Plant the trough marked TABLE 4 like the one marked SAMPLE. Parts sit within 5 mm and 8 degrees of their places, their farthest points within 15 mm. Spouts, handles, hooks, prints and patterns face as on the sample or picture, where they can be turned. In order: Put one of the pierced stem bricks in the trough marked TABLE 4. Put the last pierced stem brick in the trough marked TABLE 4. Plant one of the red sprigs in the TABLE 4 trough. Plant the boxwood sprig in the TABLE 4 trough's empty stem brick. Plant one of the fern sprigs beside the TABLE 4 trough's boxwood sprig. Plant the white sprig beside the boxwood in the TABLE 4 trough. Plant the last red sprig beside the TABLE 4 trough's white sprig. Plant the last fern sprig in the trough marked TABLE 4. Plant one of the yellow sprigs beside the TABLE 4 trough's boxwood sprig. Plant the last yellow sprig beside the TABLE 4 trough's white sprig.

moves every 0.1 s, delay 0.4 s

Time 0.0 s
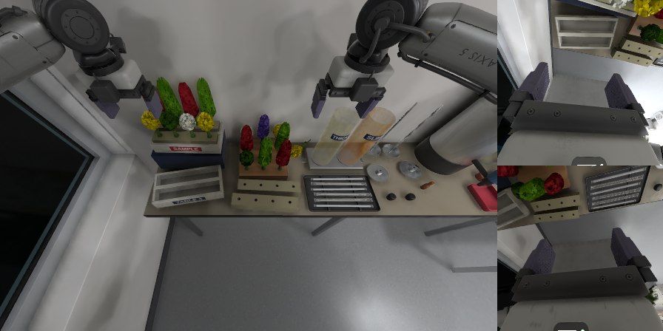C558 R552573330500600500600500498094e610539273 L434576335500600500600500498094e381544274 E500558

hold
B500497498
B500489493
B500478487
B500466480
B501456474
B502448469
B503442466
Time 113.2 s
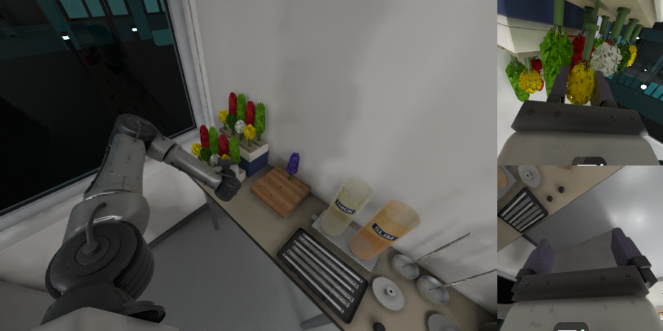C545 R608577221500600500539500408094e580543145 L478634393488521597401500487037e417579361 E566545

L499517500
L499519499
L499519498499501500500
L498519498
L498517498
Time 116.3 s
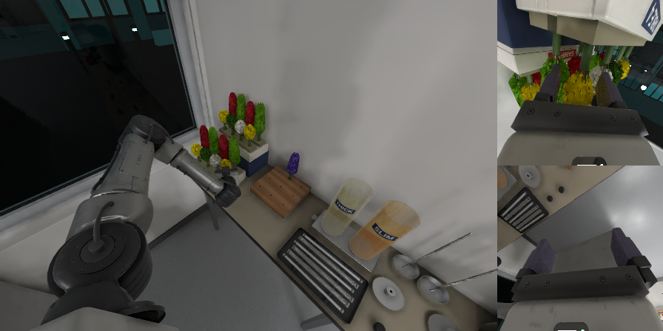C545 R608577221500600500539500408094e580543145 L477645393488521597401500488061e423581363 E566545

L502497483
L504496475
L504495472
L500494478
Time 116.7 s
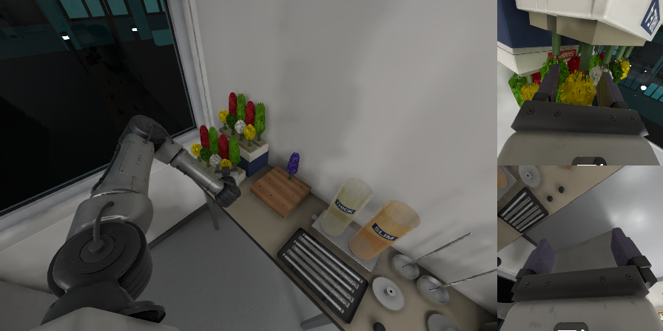C545 R608577221500600500539500408094e580543145 L477644393488521597401500488061e423581363 E566545

L493494486
L480489492
L468485495
L457483496
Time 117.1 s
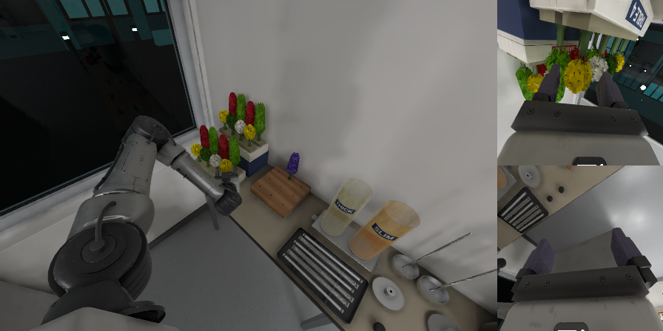C545 R608577221500600500539500408094e580543145 L478642382488521597401500488061e424582363 E566545

L451483497
L448483500e442480466
L449484503e445479461
L452484504e451477459
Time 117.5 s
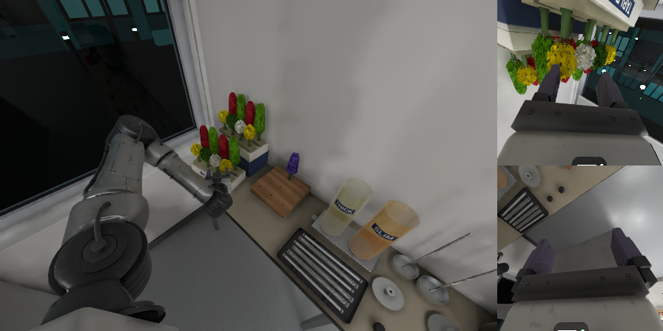C545 R608577221500600500539500408094e580543145 L468637379488521597401500488061e416580361 E566545

L457484504e459476460
L468486503e471480468
L479490502e484486479
L490495501e492493489
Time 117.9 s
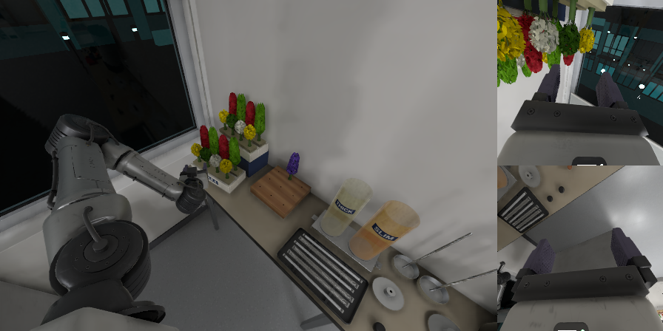C545 R608578221500600500539500408094e580543145 L447630380488521597401500488061e391571348 E566545

L497499501
hold
hold
hold
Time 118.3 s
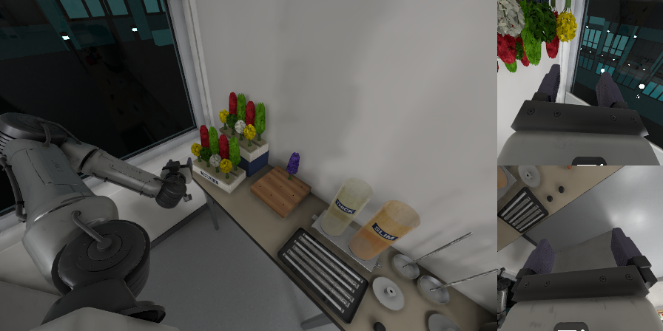C545 R608577221500600500539500408094e580543145 L434625381488521597401500488061e378562335 E566545

hold
hold
hold
hold
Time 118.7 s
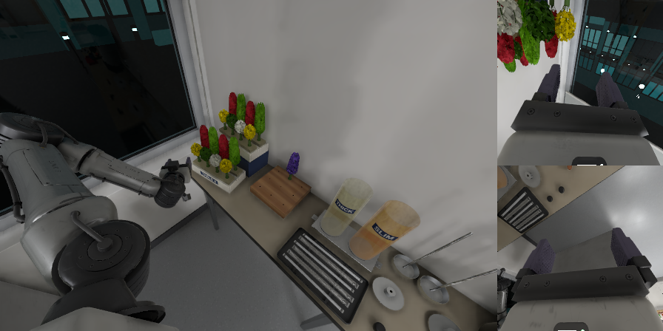C545 R608577221500600500539500408094e580543145 L434625382488521597401500488061e377562334 E566545

hold
hold
hold
hold
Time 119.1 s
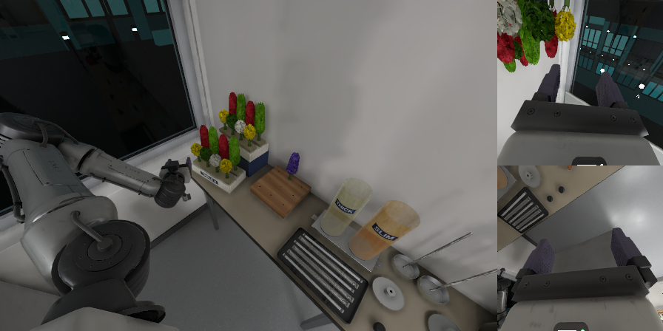C545 R608577221500600500539500408094e580543145 L434625382488521597401500488061e377562334 E566545

hold
hold
hold
hold
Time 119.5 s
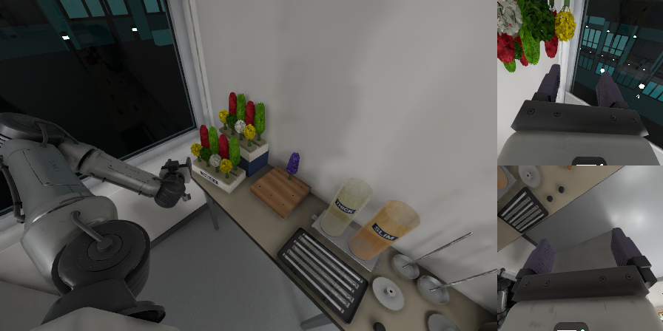C545 R608577221500600500539500408094e580543145 L434625382488521597401500488061e377562334 E566545

done
